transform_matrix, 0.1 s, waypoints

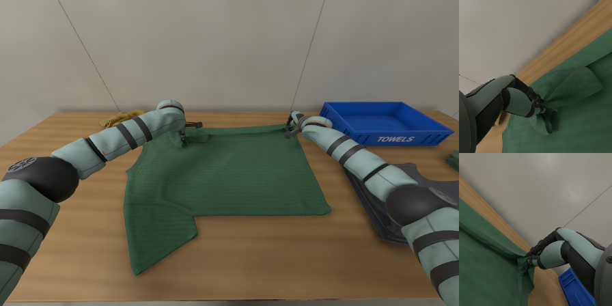R 822 -272 49, 54 0 -84, 84 1 54, 0, tips 11 35 104, 18 42 105, 2 42 104. L 744 197 41, 10 3 -99, -94 -33 -11, 0, tips 13 -31 105, 18 -42 105, 4 -39 105. Base. Head 0 28. Camera 233 0 441, 72 0 -70, 0 -100 0
right matrix: -0.003 0.844 0.536 0.822 1.000 0.005 -0.003 -0.272 -0.005 0.536 -0.844 0.049; gripper: 0.000; thumb: 0.011 0.035 0.104; index: 0.018 0.042 0.105; middle: 0.002 0.042 0.104
left matrix: 0.328 -0.939 0.105 0.744 -0.945 -0.326 0.035 0.197 0.002 -0.110 -0.994 0.041; gripper: 0.000; thumb: 0.013 -0.031 0.105; index: 0.018 -0.042 0.105; middle: 0.004 -0.039 0.105
base: 0.000 0.000 0.000
head: 0.001 0.488

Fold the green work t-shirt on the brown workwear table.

right matrix: -0.003 0.844 0.537 0.820 1.000 0.005 -0.003 -0.271 -0.005 0.537 -0.844 0.052; thumb: 0.016 0.065 0.088; index: 0.015 0.021 0.094; middle: 0.004 0.034 0.100
left matrix: 0.320 -0.938 0.129 0.741 -0.947 -0.317 0.047 0.197 -0.003 -0.137 -0.991 0.045; thumb: 0.017 -0.064 0.089; index: 0.015 -0.023 0.095; middle: 0.005 -0.030 0.100
head: 0.005 0.490
